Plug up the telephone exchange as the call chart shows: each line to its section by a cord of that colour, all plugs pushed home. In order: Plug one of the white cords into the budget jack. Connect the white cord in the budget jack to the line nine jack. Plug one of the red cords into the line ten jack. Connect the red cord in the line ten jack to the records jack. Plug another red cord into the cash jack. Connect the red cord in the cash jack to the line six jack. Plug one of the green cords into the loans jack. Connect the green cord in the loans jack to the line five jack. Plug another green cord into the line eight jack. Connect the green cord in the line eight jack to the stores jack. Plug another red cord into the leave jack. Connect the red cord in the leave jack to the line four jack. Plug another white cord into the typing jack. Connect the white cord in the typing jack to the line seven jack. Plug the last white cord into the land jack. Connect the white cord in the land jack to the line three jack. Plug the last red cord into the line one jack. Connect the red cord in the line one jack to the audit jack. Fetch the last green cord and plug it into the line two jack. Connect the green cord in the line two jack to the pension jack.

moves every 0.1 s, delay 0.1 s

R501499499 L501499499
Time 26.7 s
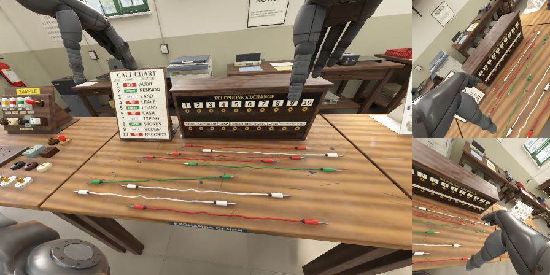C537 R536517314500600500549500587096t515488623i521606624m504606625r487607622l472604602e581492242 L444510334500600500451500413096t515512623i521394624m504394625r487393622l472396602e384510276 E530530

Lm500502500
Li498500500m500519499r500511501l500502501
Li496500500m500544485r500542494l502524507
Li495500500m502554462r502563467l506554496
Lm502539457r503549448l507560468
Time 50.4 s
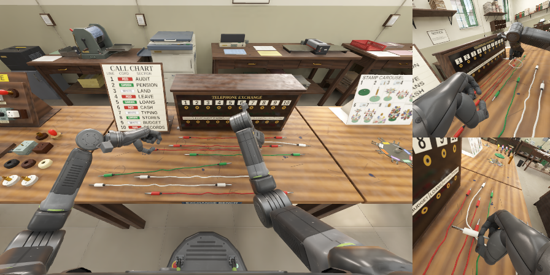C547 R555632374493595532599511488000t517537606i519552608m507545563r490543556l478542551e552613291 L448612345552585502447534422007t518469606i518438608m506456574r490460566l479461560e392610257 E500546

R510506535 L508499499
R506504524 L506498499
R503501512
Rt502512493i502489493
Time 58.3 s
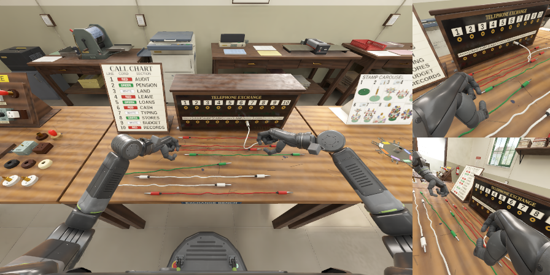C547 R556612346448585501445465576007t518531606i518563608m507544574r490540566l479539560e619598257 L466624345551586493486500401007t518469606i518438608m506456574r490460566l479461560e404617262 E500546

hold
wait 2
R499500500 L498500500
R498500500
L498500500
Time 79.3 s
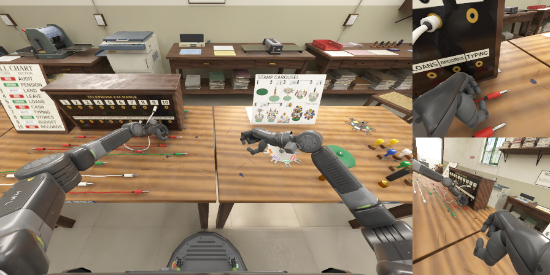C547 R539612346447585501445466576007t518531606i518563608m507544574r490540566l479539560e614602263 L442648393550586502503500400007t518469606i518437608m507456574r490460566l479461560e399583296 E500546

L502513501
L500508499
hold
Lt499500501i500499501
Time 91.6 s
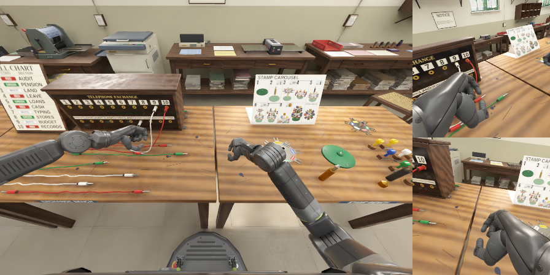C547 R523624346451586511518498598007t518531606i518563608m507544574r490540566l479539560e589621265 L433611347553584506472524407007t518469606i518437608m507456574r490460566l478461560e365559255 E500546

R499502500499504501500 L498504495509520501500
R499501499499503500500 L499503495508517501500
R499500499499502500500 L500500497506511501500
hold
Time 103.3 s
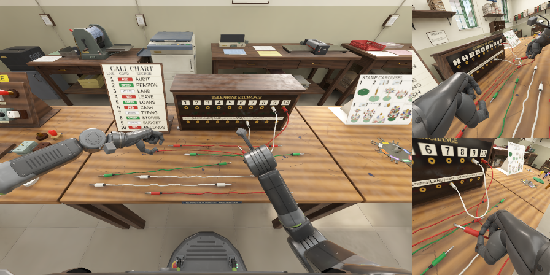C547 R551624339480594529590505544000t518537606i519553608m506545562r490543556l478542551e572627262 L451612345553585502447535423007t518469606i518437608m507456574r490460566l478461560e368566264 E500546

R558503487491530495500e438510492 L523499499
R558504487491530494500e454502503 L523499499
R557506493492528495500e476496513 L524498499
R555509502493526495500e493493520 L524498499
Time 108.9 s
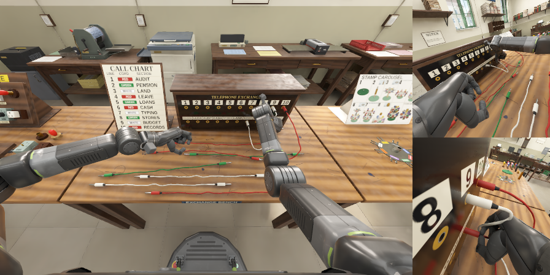C546 R587633400502591541600500495000t516538606i519553607m506545562r490543556l478542551e560600304 L478611345553585502447535423007t518469606i518437608m507456574r490460566l478461560e377567281 E500546

hold
hold
R500498506
R500500503
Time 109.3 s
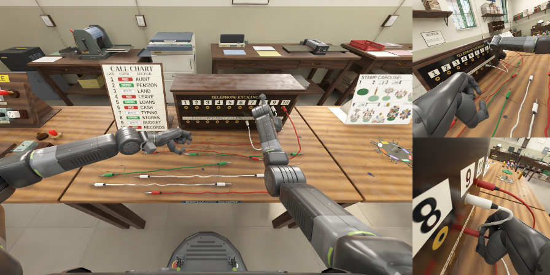C546 R587633401502591541600500495000t517538606i519553607m506545562r490543556l478542551e560601304 L478611345553585502447535423007t518469606i518437608m507456574r490460566l478461560e377567281 E500546

R500500501t502509495i502492495m500499503r500499502l500499501
R500500501t501500499i500502499m500500505r500499504l501498505
R500500500t501494500i499508500m500497509r500498508 L501500500
R500498499t500493501i498509501m500498508l500499503
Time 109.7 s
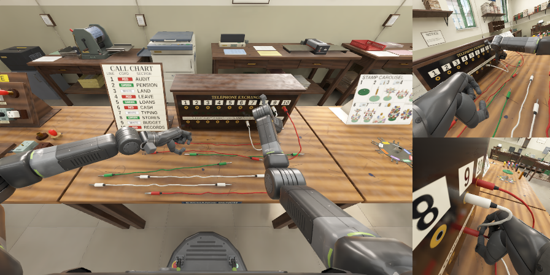C547 R587633399502591542600500496000t517536605i519557607m506544568r490541561l478540555e560602302 L478611344553585501447534423007t518469606i518437608m507456574r490460566l478461560e377567281 E500546

R500494492t500493502i498508501m500500506r500499505l500500502 L497499499
R501489483t500498501i499503501m500501503e508511489 L492498499
R501487474500500500500i499501500l500500502e517517483 L487498498
R501488466r500500501e523520477 L484499498
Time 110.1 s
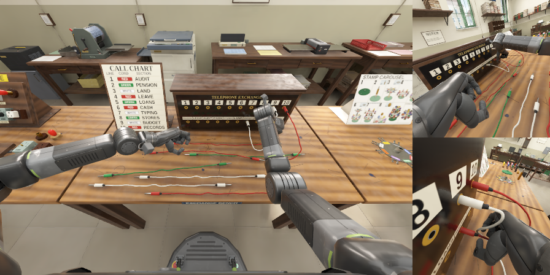C547 R587630393502591542600500496008t517531607i518564608m506544574r490540566l478540557e563606297 L475611344553585501447534423007t518469606i518437608m507456574r490460566l478461560e376566278 E500546

R501490454i500499500e520525469 L480499499
R501488444i500499500l501500501e515528462 L477498500
R501488437e512528458 L473499500500499501500
R500488435500499500500e512525457 L469500499
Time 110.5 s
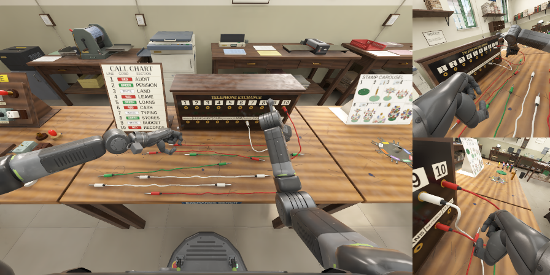C547 R587625372502591542600500496007t518531607i518563608m506543574r490540566l479540559e570617283 L466612344552585502447534422007t518469606i518437608m507456574r490460566l478461560e372564272 E500546

R492489437500494501500l500499501e506524456 L468499499
R482491443500487501500e502522456 L468499499
R466495459500477501500e501517459 L467499500
R453498476501468501500e503510467 L467500500
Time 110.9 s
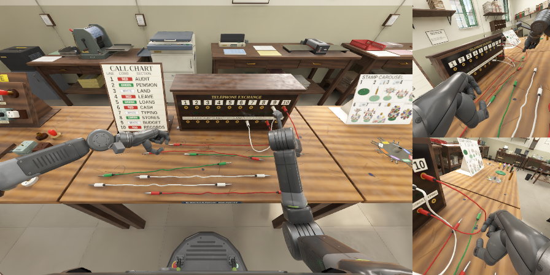C547 R580622350493590542599500515007t518531607i518563608m506543574r490540566l478539559e573626265 L452611344552585502447534422007t518469606i518437608m507456574r490460566l478461560e368564264 E500546

R446501489501464502500e504506475 L467500501
R445503495501462502500 L467500501
R446502498501462502500 L468499501
R445502498502462503500 L468499501
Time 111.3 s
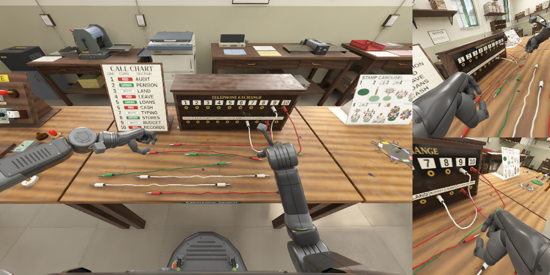C547 R556622346471590534578501563007t518531607i518563608m506543574r490540566l478539559e575628257 L438612344552585502447534422007t518469606i518437608m507456574r490460566l478461560e366563258 E500546

R445502499502463503500 L470499500
R445503499502463503500e510497504 L473499500
R444502500502462503500e510495511 L476500500
R445502500502463503500 L479499501
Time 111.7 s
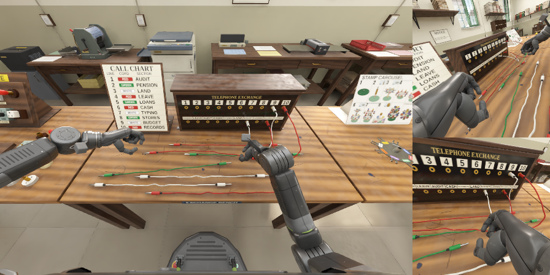C547 R532624344455588516535501594007t518531607i518563608m506543574r490540566l478539559e578627258 L426611344552585502447534422007t518469606i518437608m507456574r490460566l478461560e365562254 E500546

R449502500502465502500 L483500501
R454502500501469502500 L486500500
R466501501501477502500 L490499500
R477500501501484502500 L493499500
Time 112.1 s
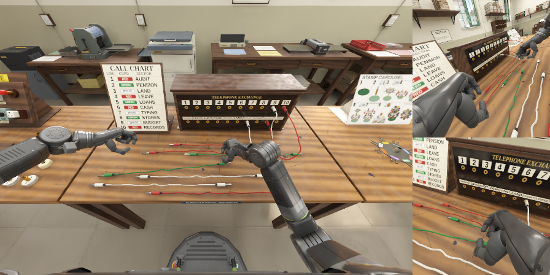C547 R513624343450587496492500600007t518531607i518563608m506543574r490540566l478539559e578625266 L420612344552585502447534422007t518469606i518437608m507456574r490460566l478461560e365562253 E500546

R489500501
R497499501500497501500
hold
R502499500
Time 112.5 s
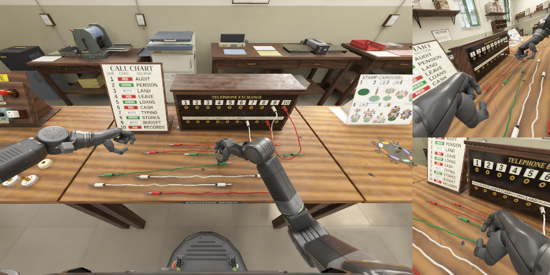C547 R509624343450586492484500599007t518531607i518563608m506543574r490540566l478539559e578624268 L419612344552585502447534422007t518469606i518437608m507456574r490460566l478461560e365562253 E500546

hold
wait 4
B500502500
B500509500
B500520500
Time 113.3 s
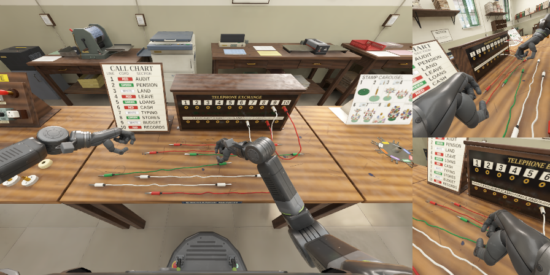C547 R509624343449586493485500599007t518531607i518563608m506543574r490540566l478539559e576624267 L419611344552585502447534422007t518469606i518437608m507456574r490460566l478461560e364562253 E500546

L498500500 B500530500
B500539500
B500547500
B500552500
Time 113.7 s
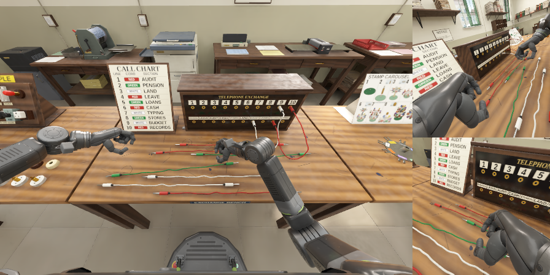C547 R509624343449586493485500599007t518531607i518563608m506543574r490540566l478539559e574624267 L418611344552585502447534422007t518469606i518437608m507456574r490460566l478461560e361562253 E500546

B500555500
B500558500
B500558500
L500499500 B500555501
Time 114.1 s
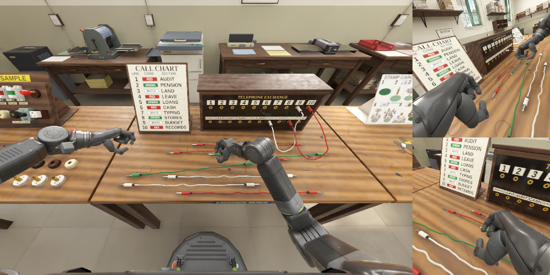C547 R509624343450586493485500599007t518531607i518563608m506543574r490540566l478539559e574624267 L419612344552585502447534422007t518469606i518437608m507456574r490460566l478461560e362562253 E500546

B500552501
B501546500
B501540500
B500531500
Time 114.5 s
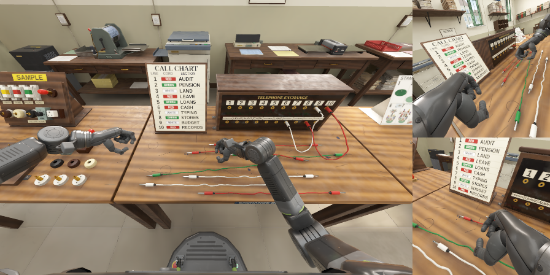C547 R510624343450586493485500599007t518531607i518563608m506543574r490540566l478539559e577624267 L420612344552585502447534422007t518469606i518437608m507456574r490460566l478461560e364562253 E500546

B499522500
B500511500
hold
hold
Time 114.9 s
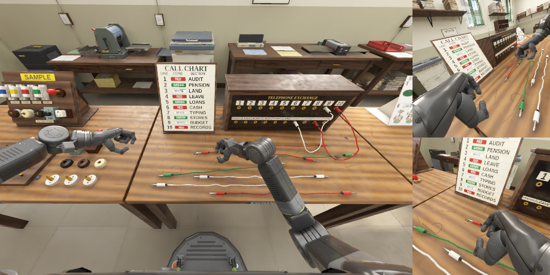C547 R511624343450586493485500599007t518531607i518563608m506543574r490540566l478539559e580624267 L420612344552585502447534422007t518469606i518437608m507456574r490460566l478461560e367562253 E500546

hold
hold
hold
hold
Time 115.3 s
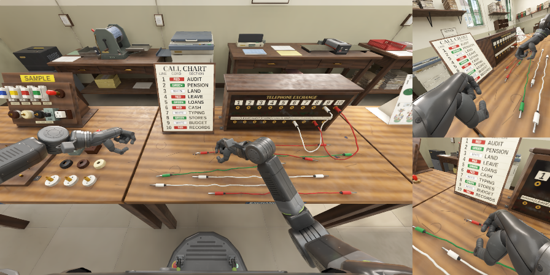C547 R509624343449586493485500599007t518531607i518563608m506543574r490540566l478539559e577624267 L419612344552585502447534422007t518469606i518437608m507456574r490460566l478461560e365562253 E500546

hold
hold
R501506507500501500500
R500513516
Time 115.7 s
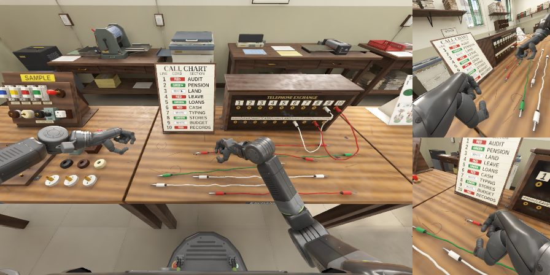C547 R510625343450586493485500599007t518531607i518563608m506543574r490540566l478539559e577624268 L419612344552585502447534422007t518469606i518437608m507456574r490460566l478461560e365562253 E500546

R499522526500502500500
R499527532500503500500
R499529533500504500500
R500526531500504500500
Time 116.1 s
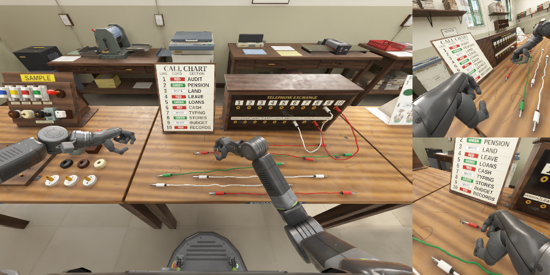C547 R509634354449586494488500599007t518531607i518563608m506543574r490540566l478539559e574623271 L419612344552585502447534422007t518469606i518437608m507456574r490460566l478461560e365562253 E500546

R500520524
R500513516501502500500
R500506507
R501501502
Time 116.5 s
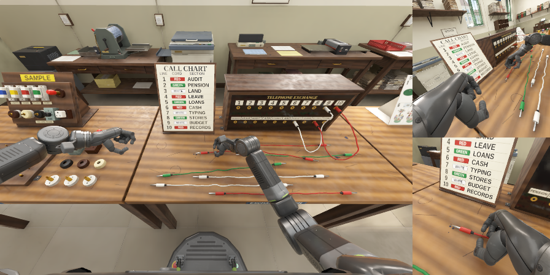C547 R508642363449586495491500600007t518531607i518563608m506543574r490540566l478539559e571623274 L419612344552585502447534422007t518469606i518437608m507456574r490460566l478461560e365562253 E500546

hold
hold
R492505503e499498505
R483512506e498495510
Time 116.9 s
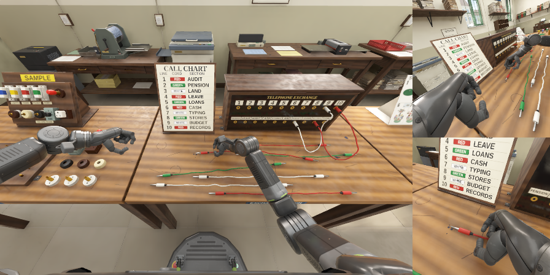C547 R507643364449586496492500600007t518531607i518563608m506543574r490540566l478539559e571622275 L419612344552585502447534422007t518469606i518437608m507456574r490460566l478461560e365562253 E500546

R482515506e499494511
R488515504e502495509
R495515502e502498504
R499513500
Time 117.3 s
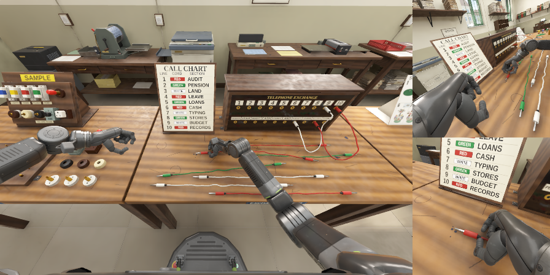C547 R501650366450586496491500600007t518531607i518563608m506543574r490540566l478539559e571620278 L419612344552585502447534422007t518469606i518437608m507456574r490460566l478461560e365562253 E500546

R501507499
hold
hold
R500503499t499502500i500497500
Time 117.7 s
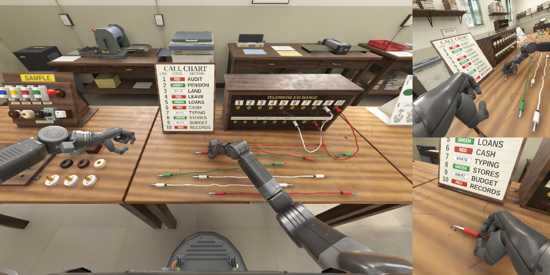C547 R501651366449586496492499600007t518531606i518563608m506543574r490540566l478539559e571621278 L419611344552585502447534422007t518469606i518437608m507456574r490460566l478461560e365562253 E500546

Rt500505500i501495500
R501503499499500500500
Ri501495500
R501502499i500495500
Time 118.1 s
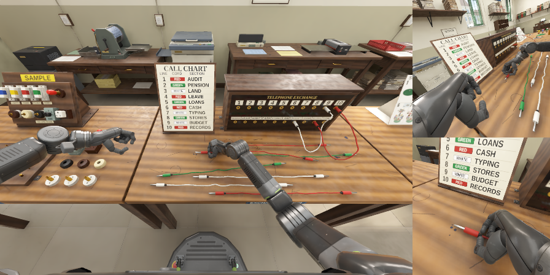C547 R501651366449586496492500600000t519536606i519558608m506544574r490540566l478539559e571621278 L419611344552585502447534422007t518469606i518437608m507456574r490460566l478461560e365562253 E500546

hold
Rt499500500i500496500
Ri500499500
Rt500504498i501496498m500500498r500500498l501500498
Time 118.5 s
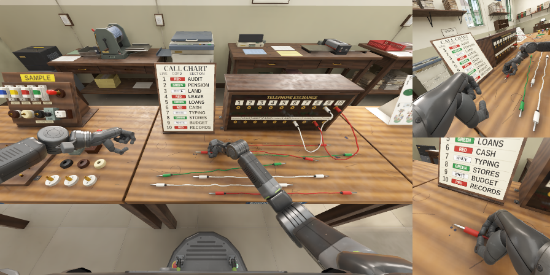C547 R501651366449586496492500600000t518536606i519554608m507544574r490540566l478539559e571621278 L419612344552585502447534422007t518469606i518437608m507456574r490460566l478461560e365562253 E500546

Rt500508496i501493496m500500497r500500497
Ri501492496m500500497r500500497l501500497
R501498499m500500497r500500497
R501494499m500500497r500500497l501500498
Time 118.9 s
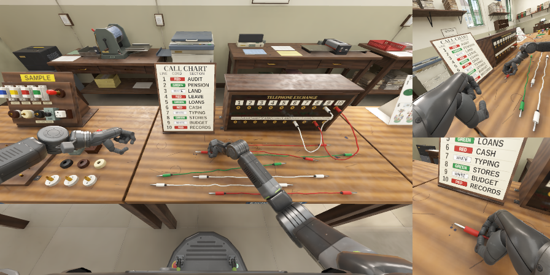C547 R501651366449586496492500600000t518537606i519553607m507544571r490540563l479539556e571621278 L419611344552585502447534422007t518469606i518437608m507456574r490460566l478461560e365562253 E500546

R501488499i501493497m500500497r500500497l500500498
R501482500t500504498i501496498m500500497r500500497l500500498
R501477500m500500497r500500497l500500498
R500474499i501496498m500500497r500501498l500501498
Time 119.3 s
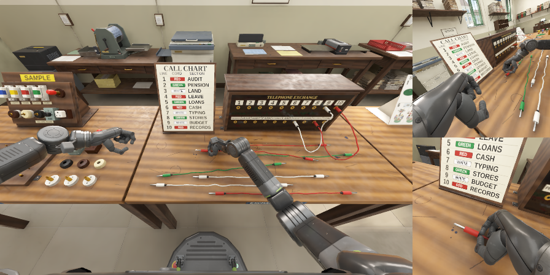C547 R501645366449586496492500600000t518536606i519553608m507544567r490540559l479539554e571620279 L419611344552585502447534422007t518469606i518437608m507456574r490460566l478461560e365562253 E500546

R501483499t500504498
R501493500m500501498l500501499
Rm500501499r500501499l500501499
hold
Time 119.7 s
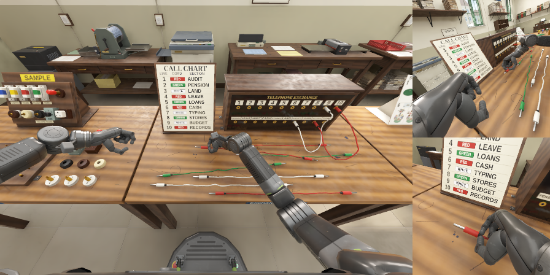C547 R501641366449586496492500600000t518536606i519553608m507545564r490541558l478541552e571619280 L419612344552585502447534422007t518469606i518437608m507456574r490460566l478461560e365562253 E500546

hold
R507496493499507499500t500506497i501495497r499501499 L505499499
R515493486499514498500i501494497m500500499 L510499499
R524489479498523498500r500501499l500501499 L516499499
R532487475497529498500t500508496i501493496r500501499 L519498499
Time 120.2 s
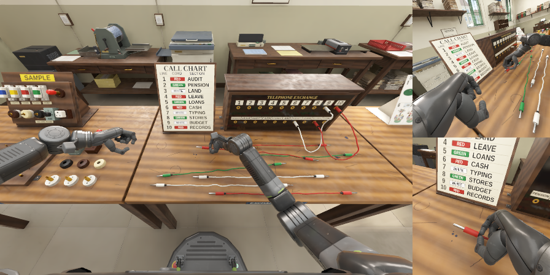C547 R505639363451587501505501600000t518536606i519553608m507545564r490542557l478541552e572622274 L421612344552585502447534422007t518469606i518437608m507456574r490460566l478461560e365562253 E500546

R539485474497534497500t500509496i501491495e496512474 L524498499
R544486478496536496500t501511495i502490494e504505485 L527498500
R548488486496537496500t501512494i502489493e504501494 L531499500
R552491494496536497500t501513492i502488492e500501499 L533500500
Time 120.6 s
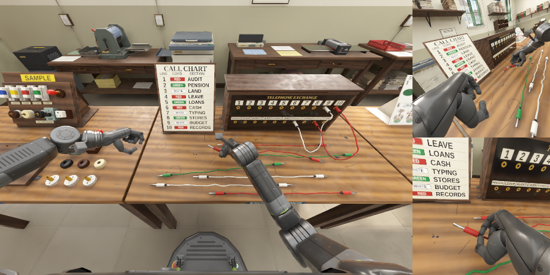C547 R522634355459589520551504586000t518537606i519553608m507545563r490543556l478542551e573625267 L431611345552585502447534422007t518469606i518437608m507456574r490460566l478461560e366563256 E500546

R554493500497534497500t501514492i503487492e496500503 L535499500
R555494504496532496500e496498508 L535499500
R555494506496532496500e497495513 L536498500
R556495507496532497500 L536499500
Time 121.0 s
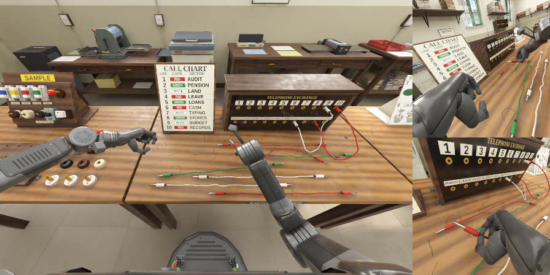C547 R544631355476592531585505552000t518537606i519552608m507545563r490543556l478542551e571625270 L445612345552585502447534422007t518469606i518437608m507456574r490460566l478461560e368565262 E500546

R556495508497532497500 L536499500
R555495509497531497500 L536499500
R551496514497529497500 L535499499
R546499522497524497500t501512493i502489493e501484529 L532499499e509497520
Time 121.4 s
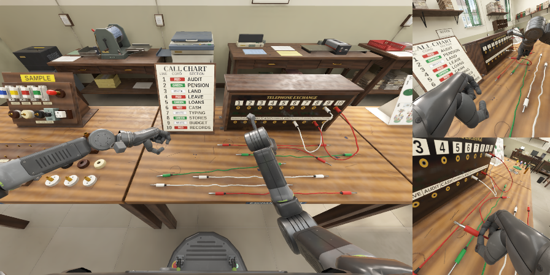C547 R567629359494594534599503510000t518537606i519552608m507545563r490543556l478542551e570621277 L460612345552585502447534422007t518469606i518437608m507456574r490460566l478461560e371566270 E500546

R535502530498516498500t501513492i502488492e502481530 L528499499e509497519
R526504537499509498500t501514492 L525498499e509498517
R517506540500504499500i502487491 L521498499e507499513
R512507539 L516499499
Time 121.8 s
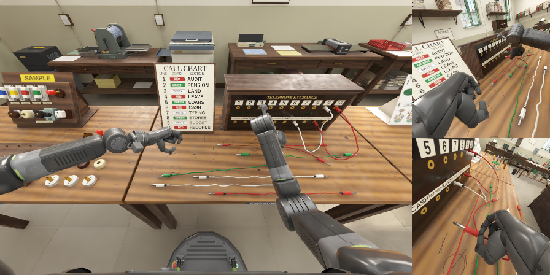C547 R581630373504595531599500489000t518537606i520552608m507545563r490543556l478542551e569613290 L471611345552585502447534422007t518469606i518437608m507456574r490460566l478461560e374565277 E500546

R508505532 L512499499
R505503523 L508499499
R503501512 L505499499
R501500503t501512493i502489493
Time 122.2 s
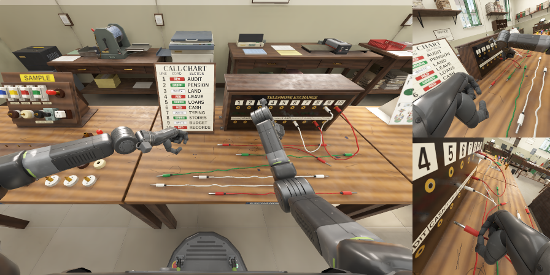C547 R584633385504595532599500488000t518537606i519552608m507545563r490543556l478542551e567606296 L475611345552585502447534422007t518469606i518437608m507456574r490460566l478461560e376565279 E500546

Rt501508496i502492496m500501499r500501499
Rt500507497i501494497
hold
hold
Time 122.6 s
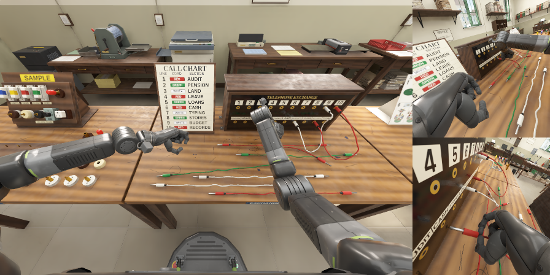C547 R584633385504595532599500488000t517537607i522553609m507546562r490543556l478542551e567607296 L475611345552585502447534422007t518469606i518437608m507456574r490460566l478461560e376566279 E500546

hold
L500499498
hold
hold
